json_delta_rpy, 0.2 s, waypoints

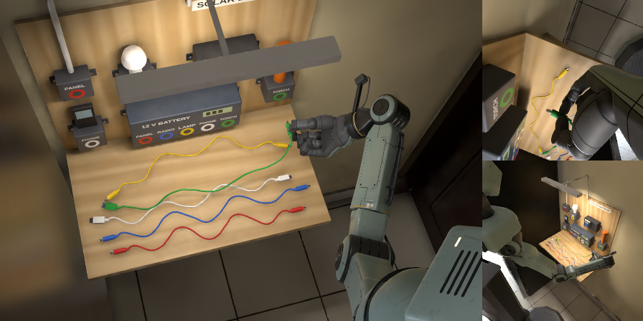R 566 -310 1034, 66 73 -16, -10 -12 -99, 0, tips 23 42 128, 26 66 131, 8 54 76, -14 52 68. Base. Camera 134 317 2405, 29 -32 -90, -64 -76 7

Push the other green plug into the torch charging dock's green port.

{"arm": {"position": {"x": 12.2, "y": -8.1, "z": 7.0}, "rotation": {"roll": 2.3, "pitch": -2.0, "yaw": 0.3}, "thumb": {"thumb_x": 1.0, "thumb_y": 7.5, "thumb_z": -3.0}, "index": {"index_x": 0.5, "index_y": -6.5, "index_z": -4.0}, "middle": {"middle_x": 0.0, "middle_y": -0.5, "middle_z": 0.4}, "ring": {"ring_x": 0.0, "ring_y": 0.1, "ring_z": 0.0}}}
